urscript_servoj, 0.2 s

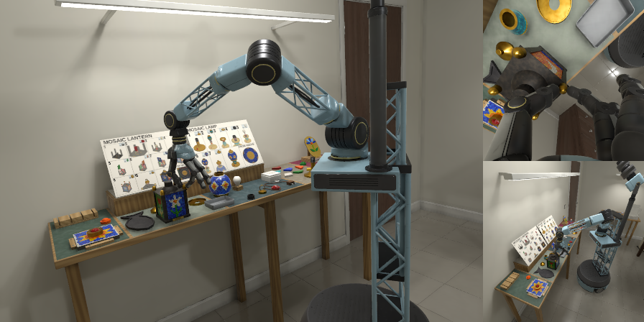R joints -61 52 -62 95 50 64 159, 719 259 155, 2 0 -100, -99 -10 -2, 13, tips 0 -20 175, 30 103 172, 0 16 177, -30 103 172. Torso joints 521. Base. Camera -53 1395 502, 39 -90 -20, -92 -38 -9
servoj([-1.0623, 0.9045, -1.0740, 1.6590, 0.8807, 1.1089, 2.7751])
rq_move(234)
set_thumb([0.000, -0.020, 0.175])
set_index([0.030, 0.103, 0.172])
set_middle([0.000, 0.016, 0.177])
set_ring([-0.030, 0.103, 0.172])
set_torso([0.521])
set_base([0.000, 0.000, 0.0000])

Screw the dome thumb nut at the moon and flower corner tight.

servoj([-1.0590, 0.9076, -1.0702, 1.6554, 0.8800, 1.1125, 2.7915])
rq_move(255)
set_thumb([0.000, -0.017, 0.174])
set_middle([0.000, 0.012, 0.176])
